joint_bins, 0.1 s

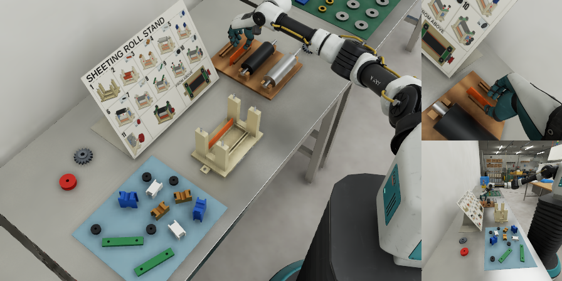R joints 24 59 53 60 -55 -13, 434 -720 65, 0 0 -100, 94 -35 0, 20, tips 15 29 124, 21 64 126, 4 64 125, -13 65 121, -28 67 109. Torso joints 344. Base. Camera 370 498 1233, 8 -57 -82, -99 -13 0

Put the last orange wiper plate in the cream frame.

131 125 122 127 129 123 53 128 128 128 128 128 128 128 128 128 128 128 128 128 128 128 128 128 128 128
